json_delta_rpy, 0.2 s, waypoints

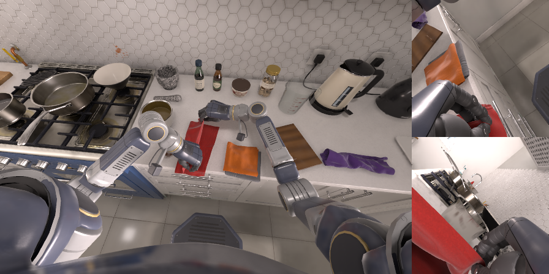R 545 61 505, 26 54 -80, 0 83 56, 0, tips 15 45 122, 24 53 125, 7 54 125, -10 43 56, -22 42 51. L 317 94 496, 0 17 -99, -1 99 17, 0, tips 18 -48 121, 24 -56 126, 6 -50 123, -10 -43 56, -22 -42 51. Base. Head 6 57. Camera 103 8 1051, 54 5 -84, 10 -100 0

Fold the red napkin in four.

{"right": {"position": {"x": 0.9, "y": 3.9, "z": 8.1}, "rotation": {"roll": -1.5, "pitch": -0.6, "yaw": 0.0}, "thumb": {"thumb_x": 2.9, "thumb_y": 14.8, "thumb_z": -6.8}, "index": {"index_x": -2.0, "index_y": -7.9, "index_z": -3.2}, "middle": {"middle_x": -1.7, "middle_y": -8.0, "middle_z": -4.5}, "ring": {"ring_x": -0.4, "ring_y": -0.4, "ring_z": 0.1}, "little": {"little_x": 0.4, "little_y": 0.1, "little_z": 0.2}}, "left": {"position": {"x": -0.2, "y": 1.7, "z": 7.5}, "rotation": {"roll": -1.6, "pitch": 0.4, "yaw": 0.0}, "thumb": {"thumb_x": -1.0, "thumb_y": -11.0, "thumb_z": -5.1}, "index": {"index_x": -2.5, "index_y": 11.6, "index_z": -4.6}, "middle": {"middle_x": -0.2, "middle_y": 4.4, "middle_z": -2.5}, "ring": {"ring_x": -0.1, "ring_y": -0.3, "ring_z": -0.2}, "little": {"little_x": 0.7, "little_y": 0.8, "little_z": 0.7}}, "base": {"forward": -0.1, "left": 0.0, "turn_left": 0.0}}
